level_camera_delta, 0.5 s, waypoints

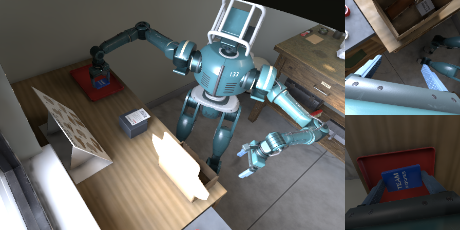R -320 1035 1166, 0 100 0, -71 0 -70, 88. L 409 945 594, -36 93 4, 11 0 99, 100. Base. Camera 1957, 8 74 67, 99 -11 0

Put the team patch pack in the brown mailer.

R596454416501551500490 L500501500 B500500500
